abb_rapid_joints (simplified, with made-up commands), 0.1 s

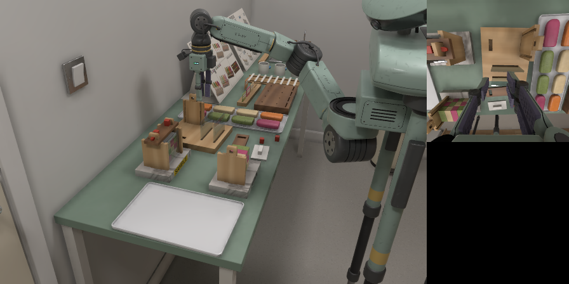R joints 65 110 -73 83 -71 108 27, 720 -183 194, 0 1 -100, -5 -100 -1, 36. Torso joints 618. Base. Camera 287 972 694, 28 -83 -49, -95 -32 0
MoveAbsJ [65.1,109.7,-73.2,83.0,-71.0,108.2,26.7], v10, fine, tool0;
g_MoveTo 35.5;
Set_torso [618.2];
Set_base [0.0,0.0,0.0];

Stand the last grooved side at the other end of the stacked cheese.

MoveAbsJ [62.1,110.0,-77.5,72.5,-74.0,107.0,18.0], v500, fine, tool0;
Set_base [0.0,-0.2,0.0];
